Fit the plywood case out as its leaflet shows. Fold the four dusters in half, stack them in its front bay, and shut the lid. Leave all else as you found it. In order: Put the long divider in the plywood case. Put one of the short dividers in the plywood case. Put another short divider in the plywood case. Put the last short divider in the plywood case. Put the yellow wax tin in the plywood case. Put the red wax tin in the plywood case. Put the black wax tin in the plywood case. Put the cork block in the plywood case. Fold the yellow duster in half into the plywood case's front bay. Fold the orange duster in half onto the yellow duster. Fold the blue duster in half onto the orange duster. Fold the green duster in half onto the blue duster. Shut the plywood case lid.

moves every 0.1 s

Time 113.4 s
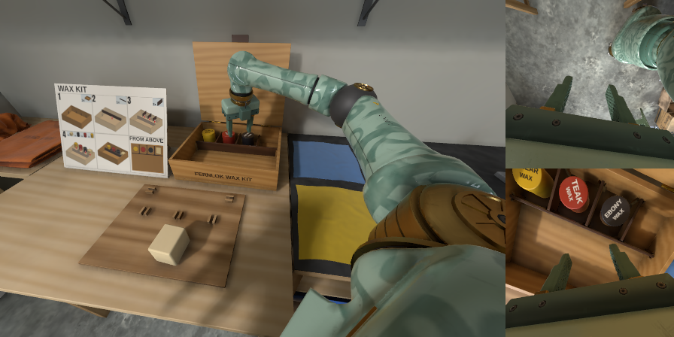C540 R485581390491597521591500541062e553539343 L411555226501600500591500458054e392508157 E454540

R487500465497512500500
R485501462497510500504
R484501460497509500500e493491500
R484500460498509499500
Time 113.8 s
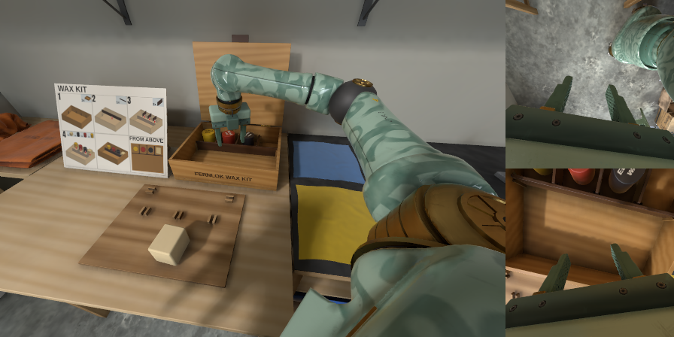C540 R479582374494598519597501526066e551537343 L411555226501600500591500458054e392508157 E454540

R485500460498509499500
R485501460498509500503
R485500461498509500500
R485500461497509500500
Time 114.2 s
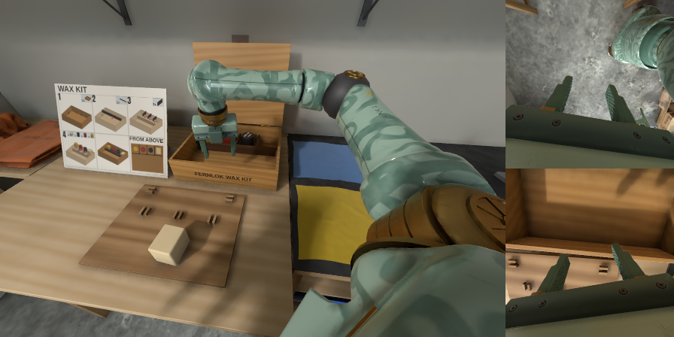C540 R472582357497598518599500512069e546533343 L411555226501600500591500458054e392508157 E454540

R485500460497509500500
R485501460498509500503
R485500461498509500500
R485500461498509500500
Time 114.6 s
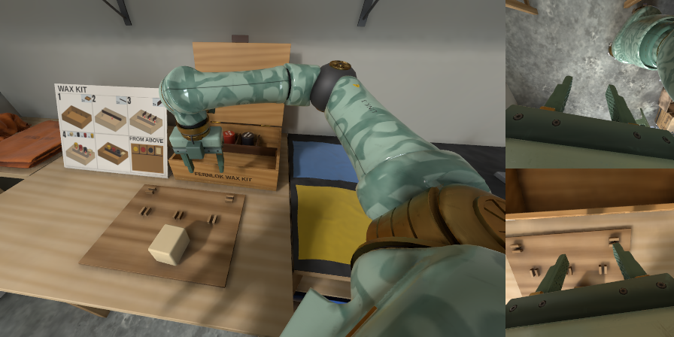C540 R465582340500599515600501498072e537529342 L411555226501600500591500458054e392508157 E454540

R485500461498509500500
R485500461498510500503
R486500464498511500500
R487502467497510500500
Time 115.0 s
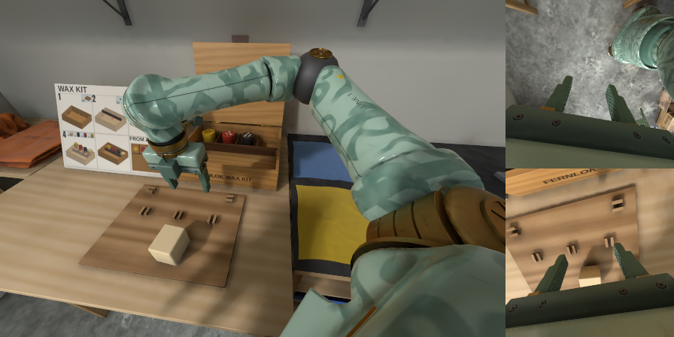C540 R458583323502599512599500483075e526523340 L411555226501600500591500458054e392508157 E454540

R488504466498506500500
R488507464
R488510465e475488487
R490512468e475484484
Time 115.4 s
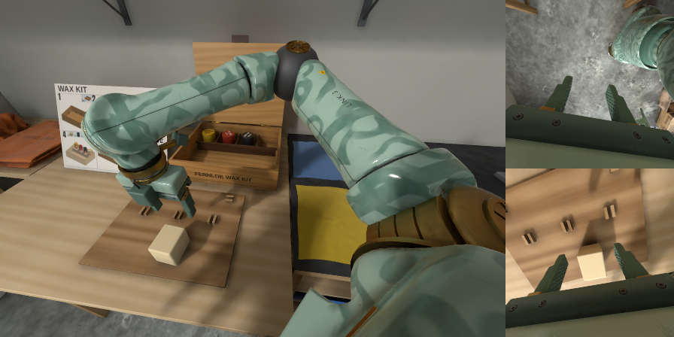C540 R452586308503599511597500478075e515520335 L411555226501600500591500458054e392508157 E454540

R493511474e480484485
R495509480e485488488
R496505487e490494492
R498503492
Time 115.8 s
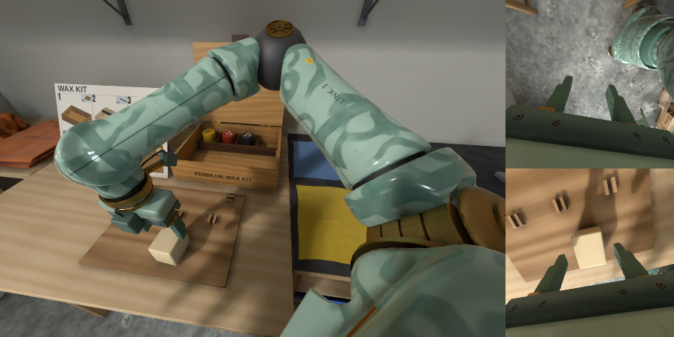C540 R449590299503599511598500478075e508514329 L411555226501600500591500458054e392508157 E454540

hold
hold
hold
hold
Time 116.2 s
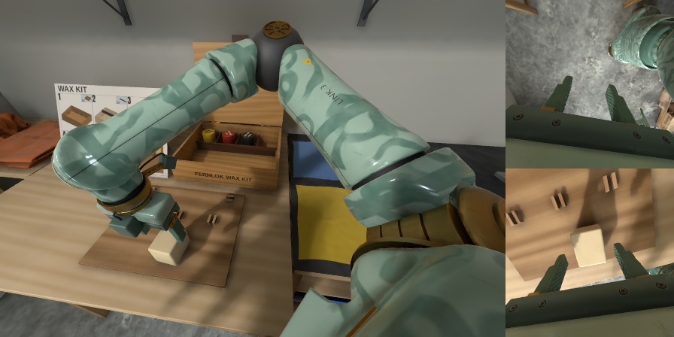C540 R449591298502599510598500478075e507515329 L411555226501600500591500458054e392508157 E454540

R500502499
R500505500500501500496
R500509501
R501512501500501500500
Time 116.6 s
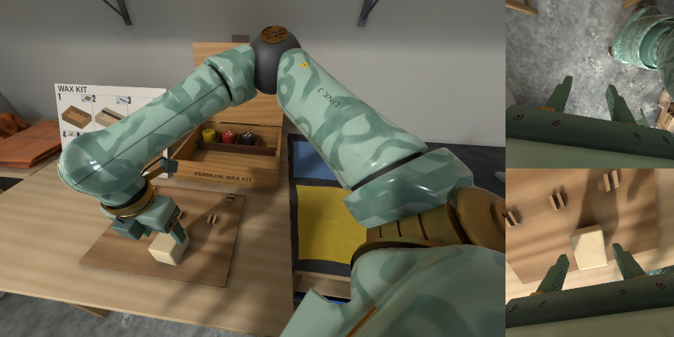C540 R449594299503599510597500477071e507516329 L411555226501600500591500458054e392508157 E454540

R501513500
R501513500
R501510501
R501506501
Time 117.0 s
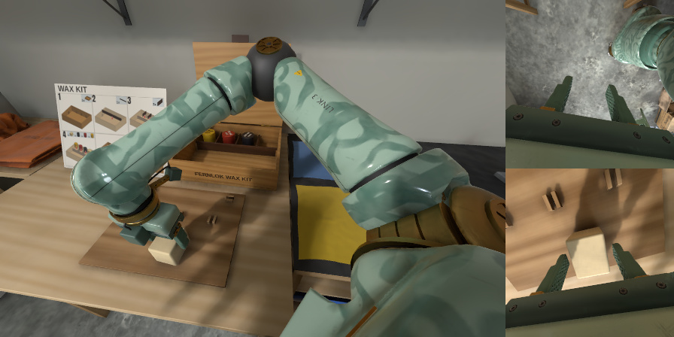C540 R449599299503599510597500476071e506519330 L411555226501600500591500458054e392509157 E454540

R500502500
hold
hold
R501499500500500500496
hold
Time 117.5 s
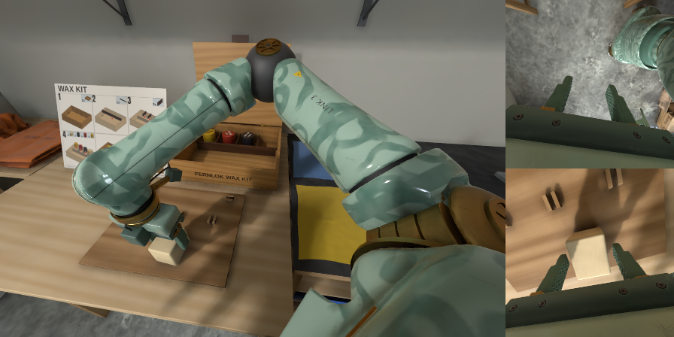C540 R449599299503599510597500476069e506520330 L411555226501600500591500458054e392508157 E454540

R500500500500500500496
R500500499500500500496
R500499499500500500496
R501499500500500500496
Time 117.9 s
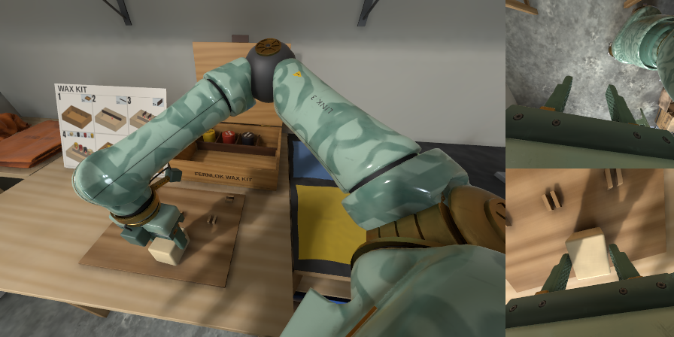C540 R449599299503599510597500476061e505520330 L411555226501600500591500458054e392509157 E454540

R501499500500500500496
R500500500500500500496
R500500499500500500496
R500499499500500500496
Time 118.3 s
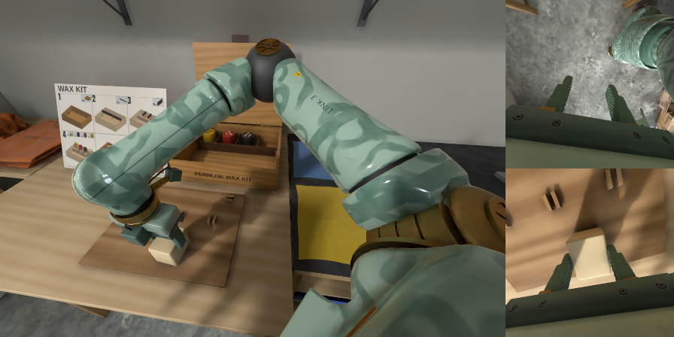C540 R449599299503599510597500476054e505520330 L411555226501600500591500458054e392508157 E454540

hold
R501500500500500501496
R501500500
R501499500500500500500
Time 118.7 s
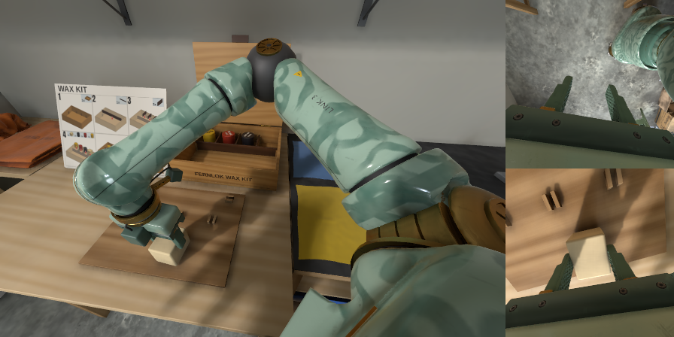C540 R449599299502599510597500476053e506520330 L411555226501600500591500458054e392508157 E454540

hold
hold
R500497500
R500494500
R500489499
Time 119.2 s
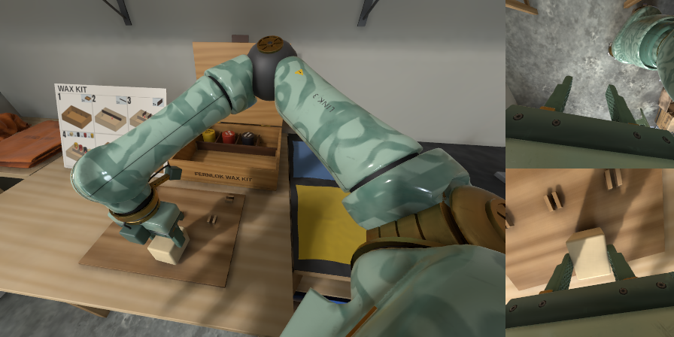C540 R449598299502599510597500476053e506519330 L411555226501600500591500458054e392508157 E454540

R501483499
R501477501
R501473502
R505472508
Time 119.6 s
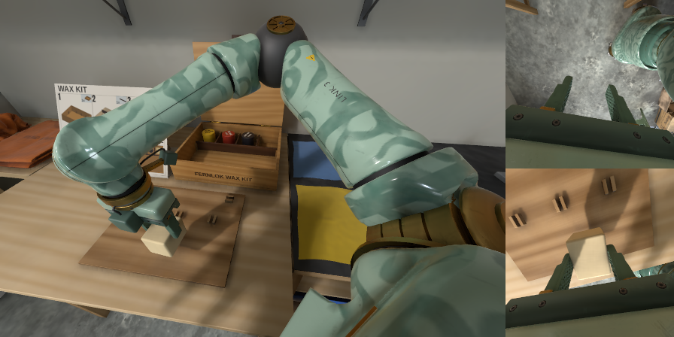C540 R450587300502599510597500477053e508513329 L411555226501600500591500458054e392508157 E454540

R509474516500499500500
R513480522500498500500
R516486526500497500500
R517489528
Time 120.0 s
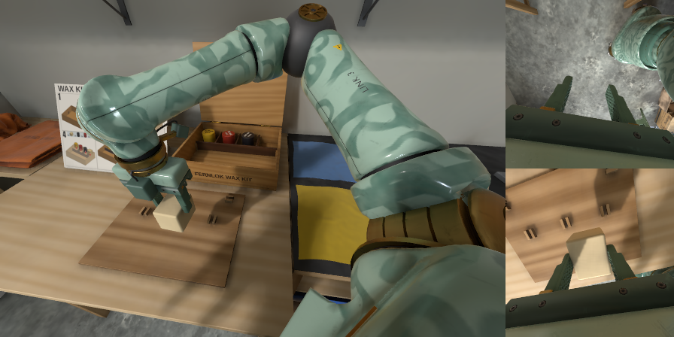C540 R456579310501600510598501480053e519510332 L411555226501600500591500458054e392509157 E454540

R517489528500498499500
R517490528501498499500e525505509
R517492529501498500500
R518495529
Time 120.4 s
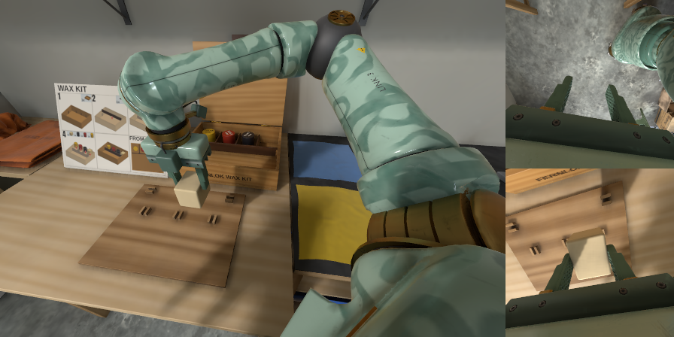C540 R463575323501599510598500482053e531512336 L412555226501600500591500458054e392508157 E454540

R519496529
R519498529
R518499529
R518500528
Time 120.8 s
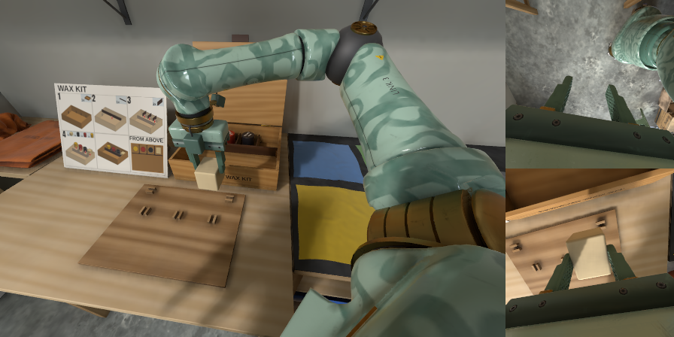C540 R471575335502599510598500483053e542515339 L412555226501600500591500458054e392508157 E454540

R519500528
R519499529
R519499529
R519500529
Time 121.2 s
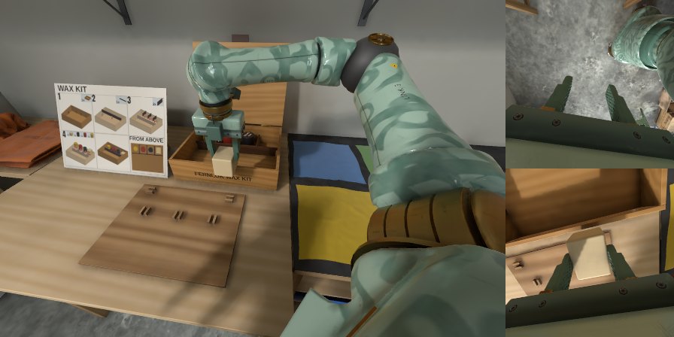C540 R480575348502599510598500483053e551519340 L412555226501600500591500458054e392508157 E454540

R519500528
R519499528
R519499529
R519499529
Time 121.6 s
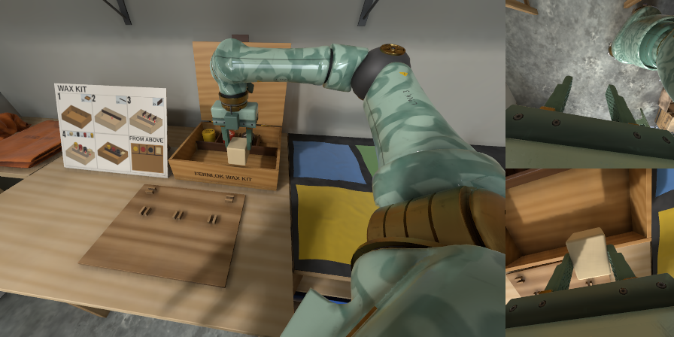C540 R488575361502599510598500483053e558523340 L412555226501600500591500458054e392508157 E454540

R519499529
R519499528
R519500528
R518500529
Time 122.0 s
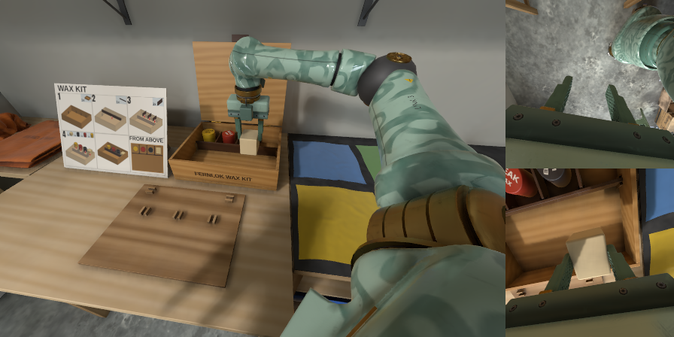C540 R497575374502599510598500482053e562526340 L412555226501600500591500458054e392508157 E454540

R519499529
R519499529
R519499528
R518500529
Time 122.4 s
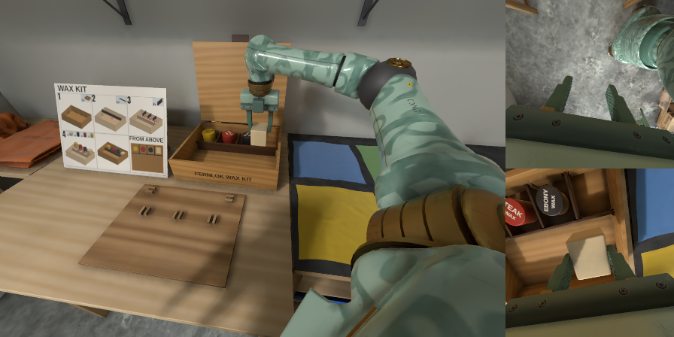C540 R505575387502600510598500482053e563528340 L412555226501600500591500458054e392508157 E454540

R518501529
R516504530
R513508530
R509513529
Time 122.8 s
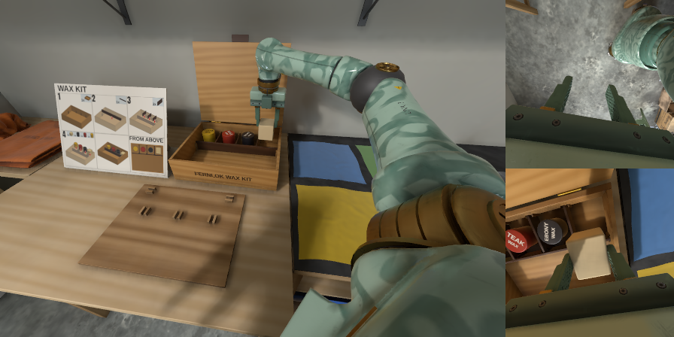C540 R511577400502600510598500482053e560530341 L412555226501600500591500458054e392508157 E454540

R506517527
R503521520
R501524512
R501522506
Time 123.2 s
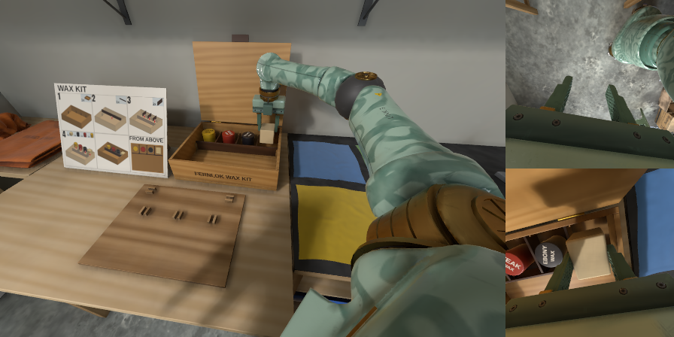C540 R513587408502599510598500482053e554534343 L412555226501600500591500458054e392508157 E454540

R500517502
R500511500
R500507499
hold
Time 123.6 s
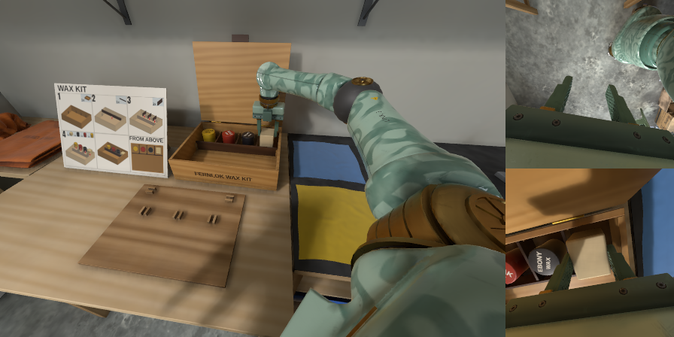C540 R513592408502599510598500483053e554537343 L412555226501600500591500458054e392508157 E454540

hold
hold
R500500499
R500501500
R501502500
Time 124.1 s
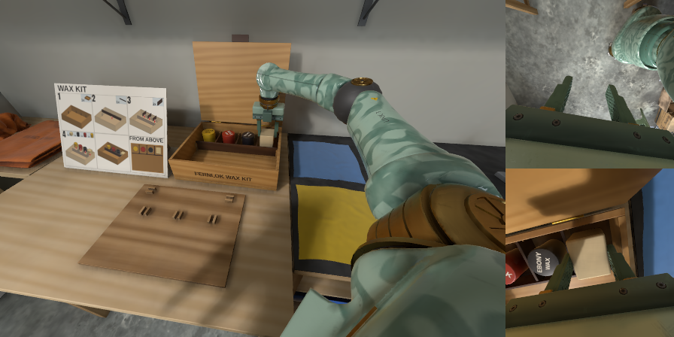C540 R513593408502599510598500482053e554537343 L412555226501600500591500458054e392508157 E454540

R500503499
R500503499
R500503500
R501503500
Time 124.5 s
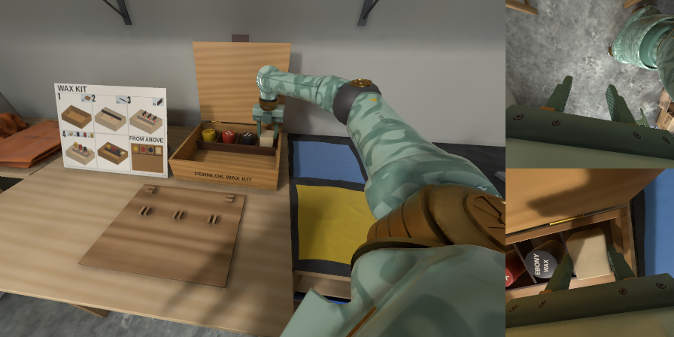C540 R513595408502599510598500482053e554537343 L412555226501600500591500458054e392508157 E454540

R501503499
R500504499
R500504500
R500503500
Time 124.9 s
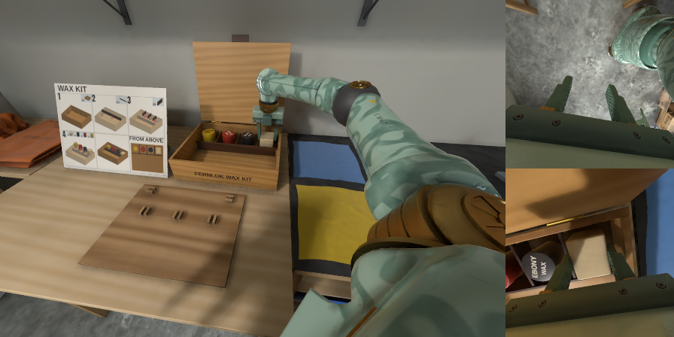C540 R513596408502599510598500482053e554538343 L412555226501600500591500458054e392508157 E454540

R500503499
R500504499
R501504500
R501503500
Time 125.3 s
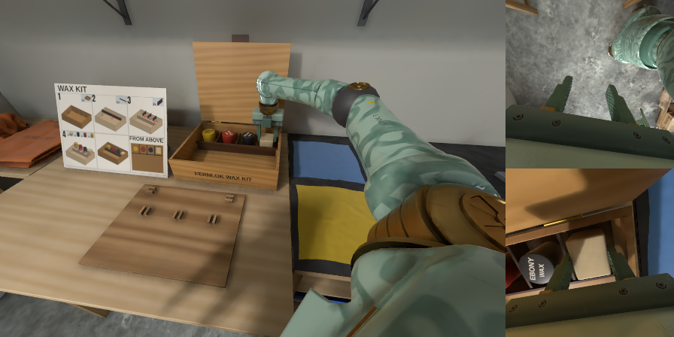C540 R513598408502599510598500482053e554539343 L412555226501600500591500458054e392508157 E454540

R500499500
hold
hold
R501499499
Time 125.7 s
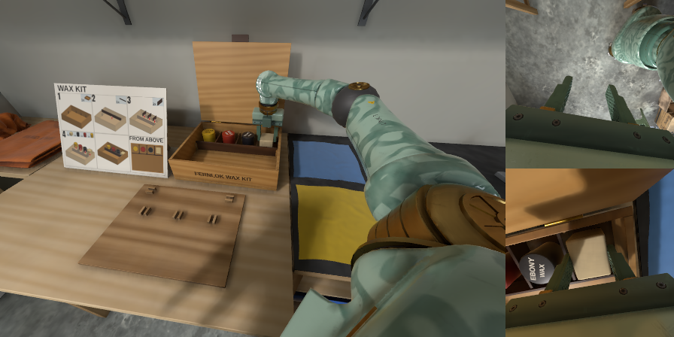C540 R513598408502599510598500482053e554539343 L412555226501600500591500458054e392508157 E454540

hold
hold
R500499500500500500510
R500499500500499500506
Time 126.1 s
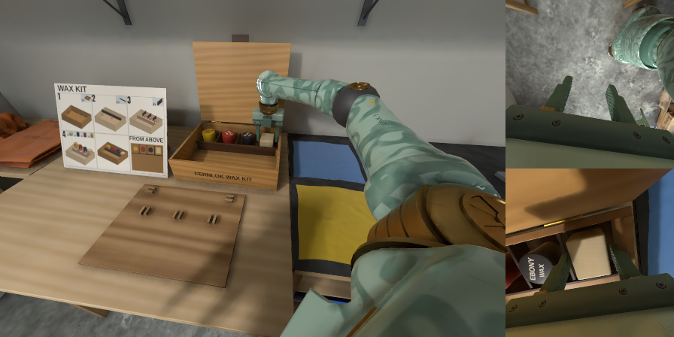C540 R513598408502599510598500483063e554539343 L412555226501600500591500458054e392508157 E454540

hold
R501500499500500500500
hold
hold
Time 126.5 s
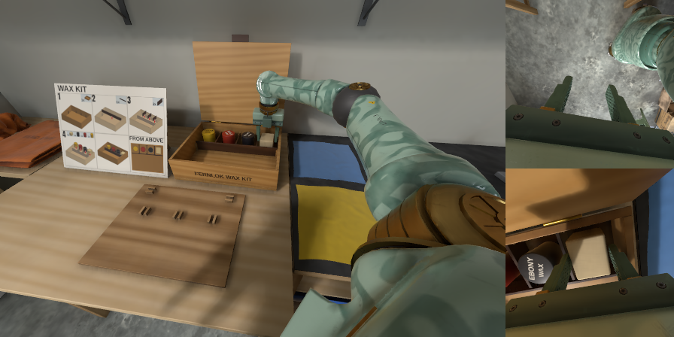C540 R513598408502599510599500483059e554539343 L412555226501600500591500458054e392508157 E454540

R500494500
R500488500 L500500500
R499479498 L501501502
R498472494500499500500 L501501503
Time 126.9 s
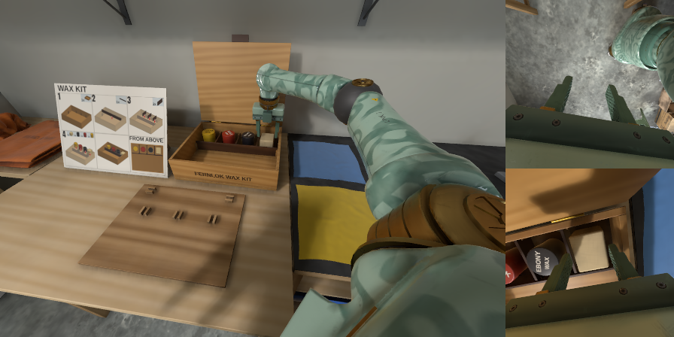C540 R513591407502599510599500483059e554537343 L412555226501600500591500458054e392508157 E454540

R496472486499494500500 L501502505
R492477477499489500497 L502504507
R489481469498487500500 L502505510
R486484463498486500500 L502505512
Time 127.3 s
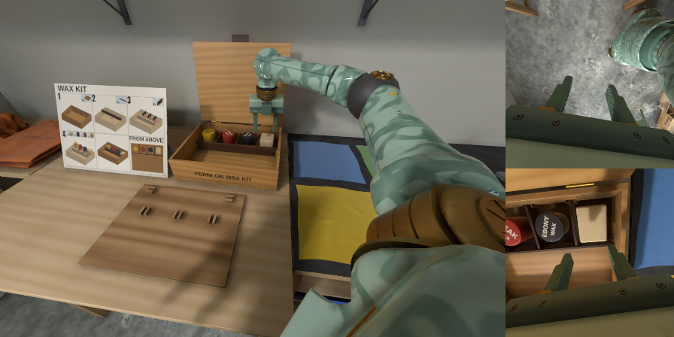C540 R509582397500600509600500499056e560533341 L412557230501600500591499458054e391508161 E454540

R483487461498486500500 L502507515
R482490462498487500500 L502508517
R486494472498486500500 L502507514501501500500
R491497482498483499497 L502504509501502500500
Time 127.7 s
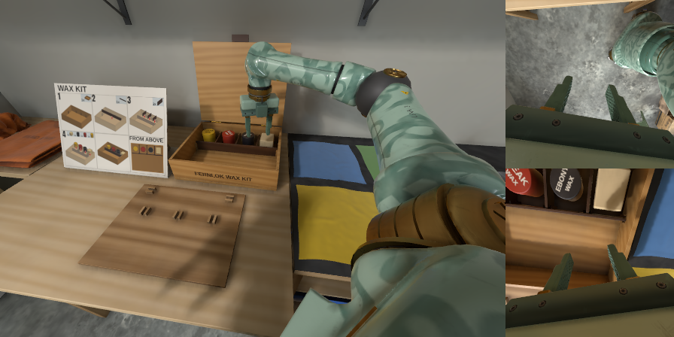C540 R502578383499600508598500521055e564532340 L413560236501600500591500458054e390507168 E454540

R492499485498482499500 L501502506500503500500
R491499485499482500500 L501502505500503500500
R488499482500482500500 L501503506500503500500
R486499477500482499500e498497500 L501503506500503500500
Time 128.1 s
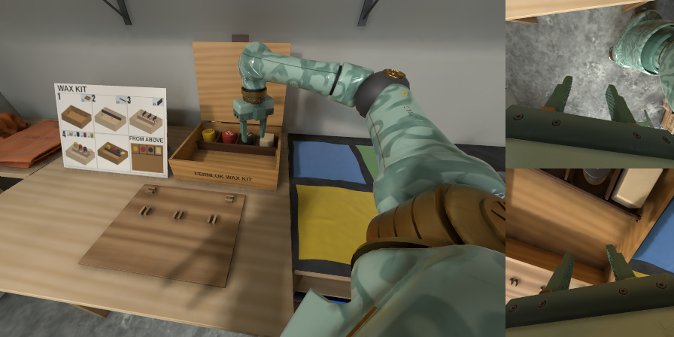C540 R497578376498600506588499547053e564532340 L413561239501600500589499454054e389507171 E454540

R484499475499482499500e496494500 L501503506501503500500
R484499475499481500500e494497501 L502503506501503500500
R484499475499481500500 L502503508500503500500
R485499476500482499500 L502504510500503500500
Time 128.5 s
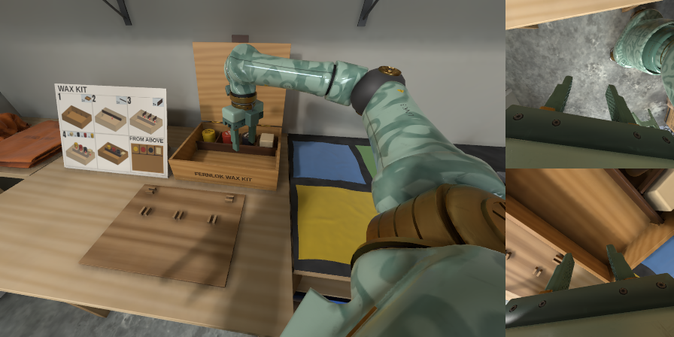C540 R490578365497600505571498570053e561531341 L414563243501600500586499450054e389508175 E454540

R485499476500482499500 L502505511500503500500
R485498475499482500500 L501505510500503500500
R485498475499482500500 L502505510500503500500
R485499476499482499500 L502504510501502500497
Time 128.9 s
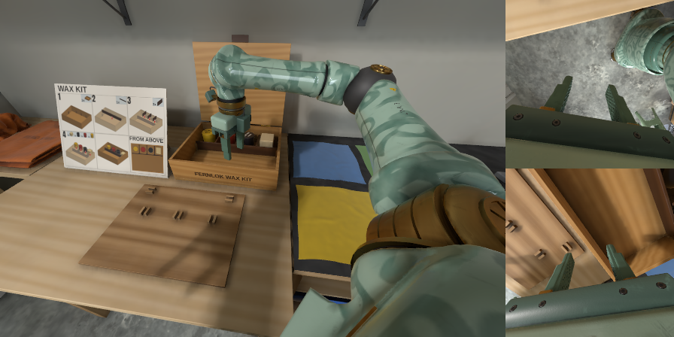C540 R483577355497600504549498587053e557531342 L414565248501600500584499446054e388509180 E454540

R484499476500482499500 L502504510501502500500
R484499475500482500500 L501505510500503500500
R485499475499482500500 L502505510500503501500
R485498476499482499500 L502505510501503500500
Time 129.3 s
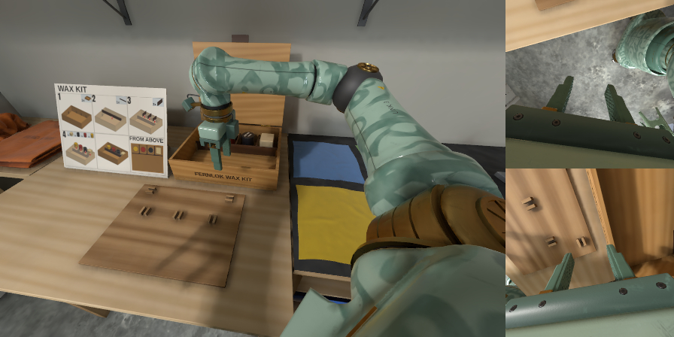C540 R476577344497600503524498597053e551530342 L415568252500600500582500443051e388510185 E454540

R485498476499482499500 L502504510501503500500
R485499475500482500500 L501504510500503500500
R485499475500482500500 L502505511500503500500
R485499476499482499497 L502505510500503500500
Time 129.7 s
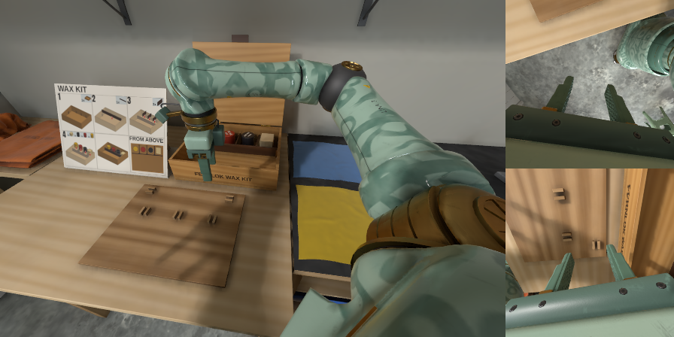C540 R469577333498600502496498600053e543529343 L415570257501600500579499439051e388511190 E454540

R485499476499482499500 L501505510500503500500
R484498475500482500500 L502504510501503500500
R485498475500482500500 L502504510501503500500
R485499476499482500500 L502505510500503500500
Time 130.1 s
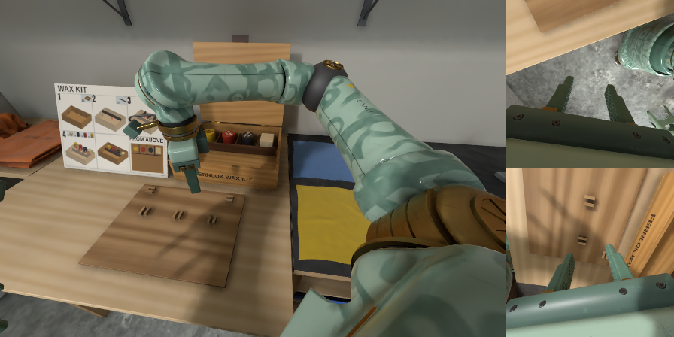C540 R462577323499600501468498595050e534529342 L416572262501600500576500435051e388513195 E454540

R485499476499482500500 L502505510
R485499476500482500500 L502504510500502501500
R485499476500482499500 L502504510501503500500
R485498476499482499500 L502504510501503500497
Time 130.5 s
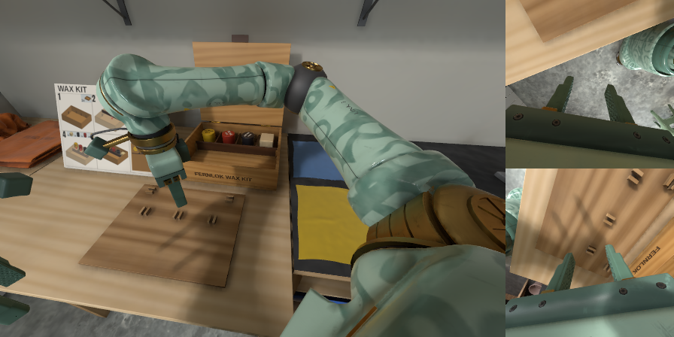C540 R455576312500600501443499582050e524529340 L416574266500600500574500432049e389514200 E454540

R486498478499484500500 L501504509500503500497
R488499482500487500500 L502504508
R492499487500490500500 L501502506500501500500
R496499491500494500500 L501501503501501500500
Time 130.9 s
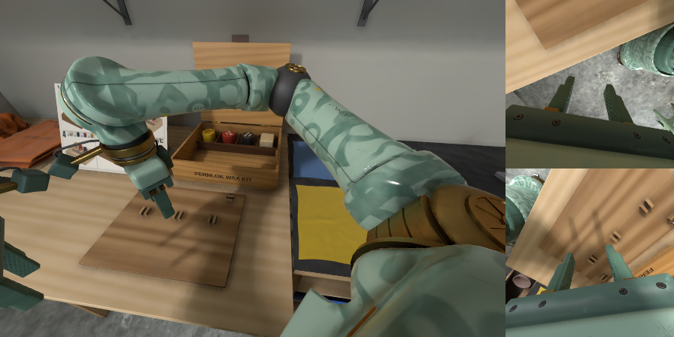C540 R450576305500600500429500571050e516530338 L417576270500600500572500430048e390516204 E454540

R498499496
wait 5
L501499499
hold
hold
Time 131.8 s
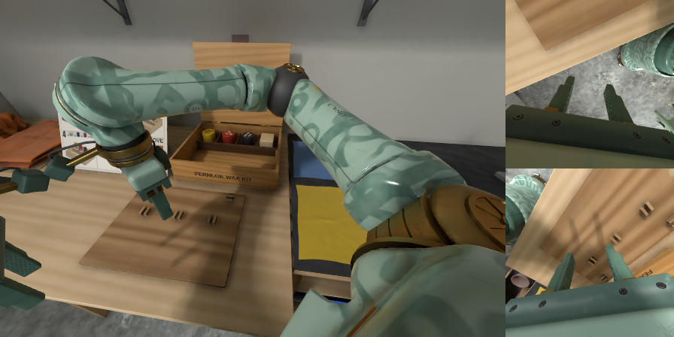C540 R450576304500600500429500570050e515530337 L417576270500600500572500430048e389516203 E454540

hold
B500500498
B499499491
B499497481
B498496471
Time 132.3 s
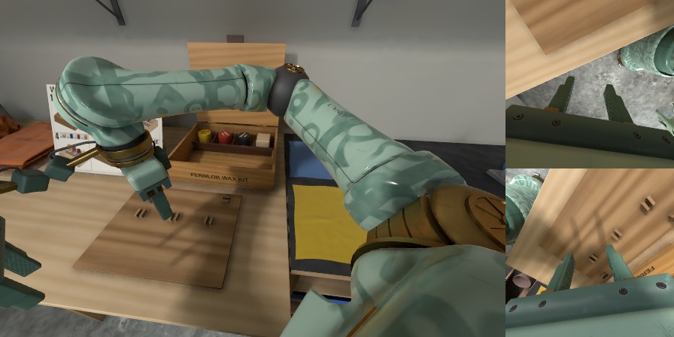C540 R450576305500600500429500570050e515530338 L417576270501600501572500430048e390516204 E454540

B497495462
B497494453
B497493446
R501500500 B496492439
